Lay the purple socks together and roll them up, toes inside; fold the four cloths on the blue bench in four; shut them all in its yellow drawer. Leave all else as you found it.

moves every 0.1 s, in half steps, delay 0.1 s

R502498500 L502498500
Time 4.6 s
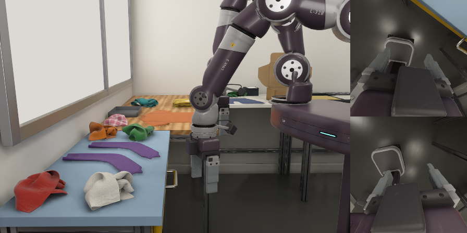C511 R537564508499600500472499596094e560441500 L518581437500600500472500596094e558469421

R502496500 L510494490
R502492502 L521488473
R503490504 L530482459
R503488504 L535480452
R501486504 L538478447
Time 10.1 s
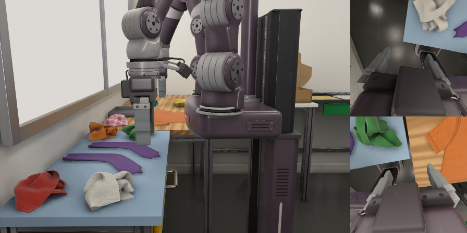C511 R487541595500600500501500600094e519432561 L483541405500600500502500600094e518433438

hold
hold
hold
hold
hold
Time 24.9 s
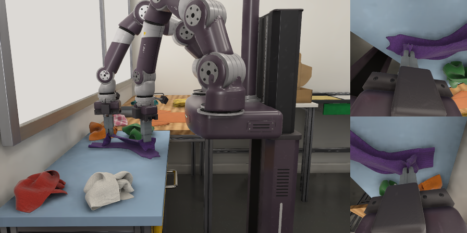C511 R435572535500600500400500502003e475458540 L474572509500600500448500586004e496452487

R486488502 L490486504
R478482502 L484484504
R474482502 L484488504
R476492502 L496500498
R482506502 L510514492
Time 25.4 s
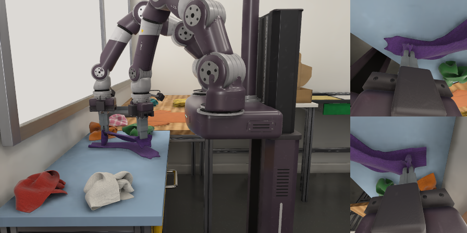C511 R429569536501600500400501502003e474459540 L471569510500600500448500586004e495451486

R494516500500500502500 L520518486
R506524500 L524516484
R516526498 L522518484
R522524494 L516522488
R522522492 L508526496
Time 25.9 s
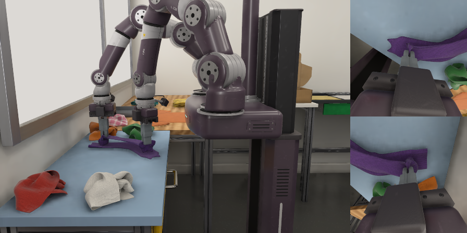C511 R431575536500600500400500502003e472462540 L475575507500600500448500586004e495454488

R522520492 L498524504
R520516494 L494520506
R514510494 L494512504
R508506496 L498506502
hold
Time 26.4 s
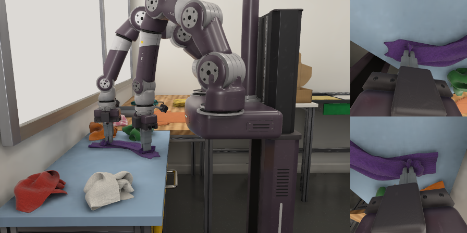C511 R434580534500600500400500502003e471463538 L474580508500600500448500586004e492458490

hold
L502498498
hold
hold
hold
L502500498
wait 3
R502500498 L502500498
R502504498 L502504498
R502506500 L502506500
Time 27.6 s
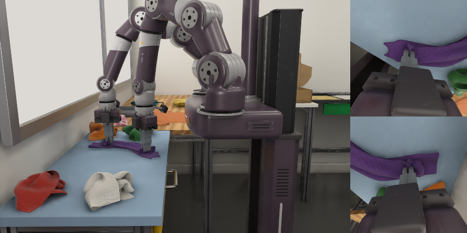C511 R435580534500600500400500502003e471464538 L474580508500600500448500586004e492458490

L502504500
R500500500
hold
R502500498
hold
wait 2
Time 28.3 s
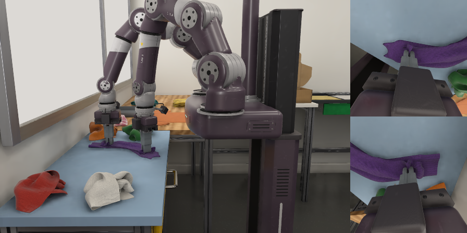C511 R435581534500600500400500502003e471464538 L474581508500600500448500586004e492459491

R496498500500500500534 L506500494500500500539
R490498500 L508500488
R488500500 L508498486
R488500498 L510498486
R486498498 L510498486
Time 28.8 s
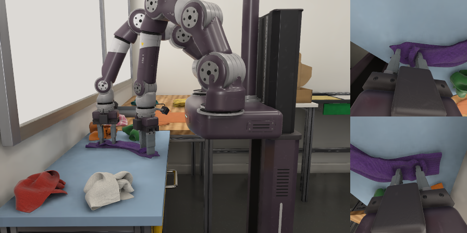C511 R432581534500600500400500502037e470465539 L476581505500600500448500586043e492458489

R488498500 L508498488
R494498500 L506500492
L504500496
hold
hold
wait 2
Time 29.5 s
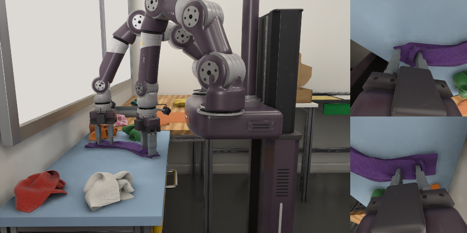C511 R430581534500600500400500502037e469466539 L477581504500600500448500586043e492458489

hold
R500498498
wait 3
R502476500 L502494498
R504454502 L502488498
R508446510500508500500 L504484498
R512450520500518500500 L504482498
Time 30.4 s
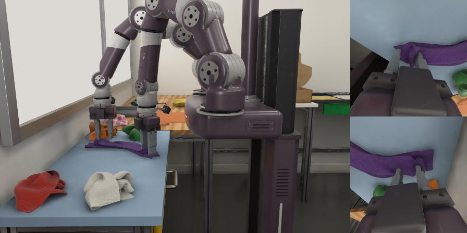C511 R430575534500600500400500503037e471462539 L477580503500600500448500586043e493457488

R514460528500524500500 L502482498
R516470532500530498500 L502482496
R519474534502532498500 L504482492
R519474536502532500500 L506484492
R521476536500532500500 L508484490
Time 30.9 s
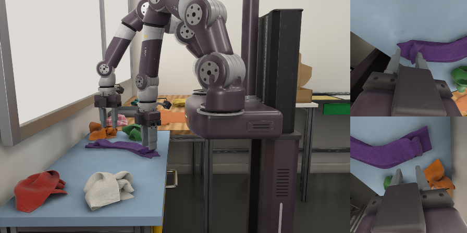C511 R434565543500600500404500528037e477454544 L477575502500600500448500586043e495453486

R521476536500532500500 L510486488
R519476536502532498500 L508486488
R519476536502532498500 L508488488
R519476536502532500500 L510488488
R519476536502532500500 L510488486
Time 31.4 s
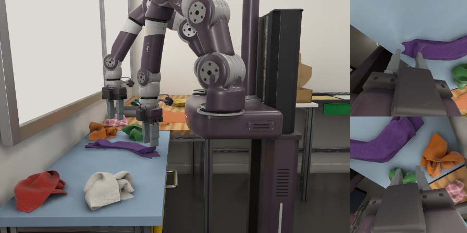C511 R439558554500600500419500559037e484448550 L479571499500600500448500586043e498449482

R521476536500532500500 L510490486
R519474536500532500500 L508492488
R516480528502524498500 L508492490
R510486518502516498500 L506494492
R506492508500508500500 L502496494
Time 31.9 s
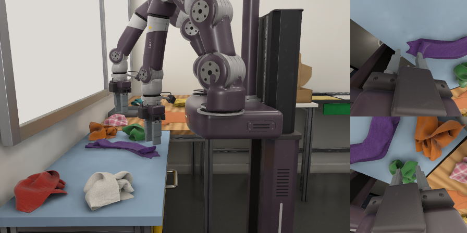C511 R443554562500600500435500576037e489445554 L481569496500600500448500586043e499447480

hold
hold
hold
R512502482502502500530 L498492482500504500500
R525504464504502502500 L493484462500508500500
R537506447504502504500 L491476444500512502500
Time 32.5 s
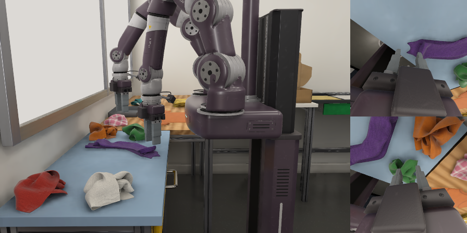C511 R445554561500600501437499578058e491444552 L480568494500600500450500587043e500445476

R543508437504502504500 L489472432500514502500
R545510433504502502500 L487472428500514500500
R545510433502504502500 L485472428498516500500
R545510435502504502500 L485472430498516500500
R547512435504502502500 L485472428498514500500
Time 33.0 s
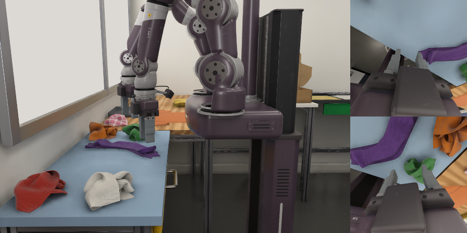C511 R456556544497600505440494580067e497441543 L476561475500600501462499593043e503440463

R545512433504502504500 L485476428498516500500
R543514433502502504500 L483478428496516500500
R541518433502502502500 L483480426496516500500
R537522433502500502500 L483482426498518502500
R533524433502500502500 L483482426498518502500
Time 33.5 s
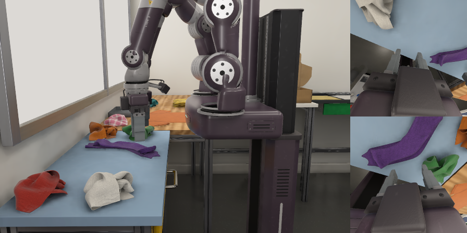C511 R468561525494599509442489580067e501443531 L472555456500600501476499597043e506437452

R533526433502500502500 L481482424498518500500
R535526433502500502500 L483482426496518500500
R535528433502500502500 L483482428496516500500
R531538442502500502500 L483482428498516500500
R525546452 L483482428498518500500
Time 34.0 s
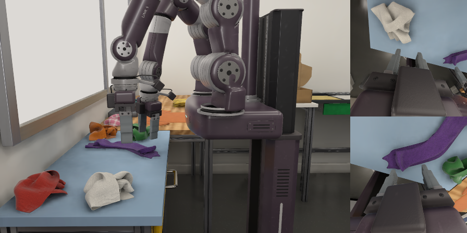C511 R476567509491599513442485580067e502447520 L467551438499600501491499600043e506436446

R516546470 L485486442498514500500
R506538490 L491490462498508500500
R502520500 L496494482496504500500
R502506502 L500496496
hold
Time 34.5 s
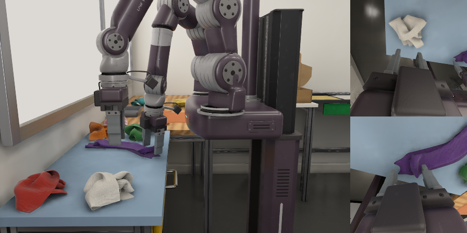C511 R479578501491599513442484580067e500456511 L464548425500600500502500600043e505437441

L502498502500500500500
hold
hold
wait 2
L502498504
R500498504
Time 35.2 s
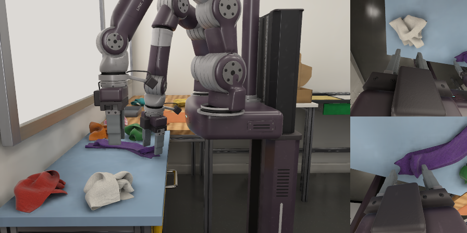C511 R479578501491599513442485580067e500456511 L464548425500600500502500600043e505437441

hold
hold
hold
R502502500
R502506500
R502508500
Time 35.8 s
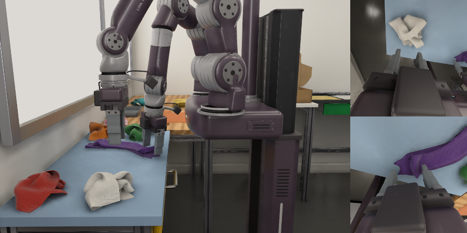C511 R479579502491599513442485580067e500456511 L464548425500600500502500600043e505437441

R502508500
R500510500
R500510500
R502510502
R502510500
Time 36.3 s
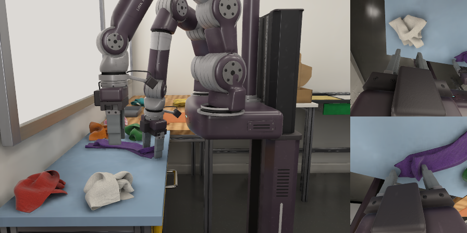C511 R479581501491599513442485580067e499459510 L464548425500600500502500600043e505437441

R502498502
hold
hold
hold
hold
hold
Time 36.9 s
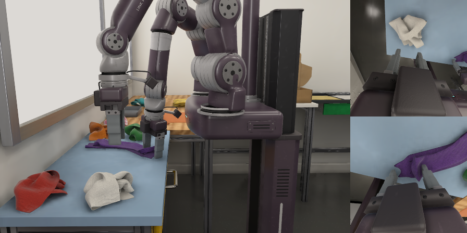C511 R479581501491599513442485580067e499459510 L464548425500600500502500600043e505437441

hold
R500500502
hold
R500502502
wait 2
R498502506502500502494
R494504510
R492504512500500500494
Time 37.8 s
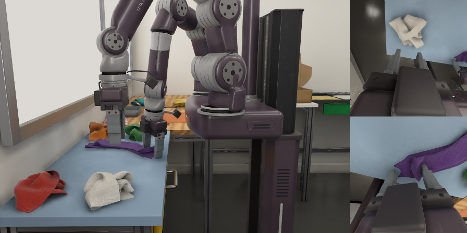C511 R479581502491599513442484580062e499459511 L464548425500600500502500600043e505437441

R492504514
R490504514502502502494
R490504514
R494504508502500502494
hold
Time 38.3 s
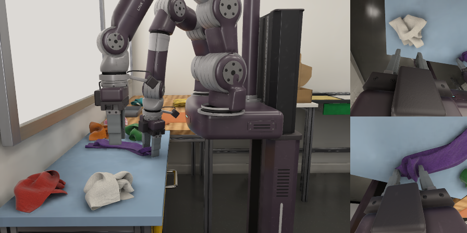C511 R477582504491599512442485580051e497459512 L464548425500600500502500600043e505437441

R498502502502500500494
hold
R498502502500502502496
hold
hold
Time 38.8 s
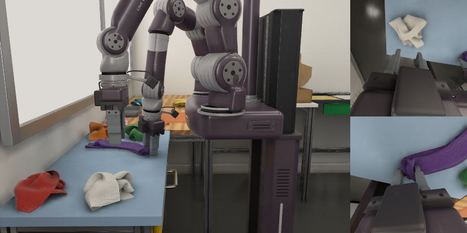C511 R477582505491599512442485580035e497459512 L464548425500600500502500600043e505437441

R496502504502500502494
R494502506
R494500508500500500494
R494500510
R494500508500500500494
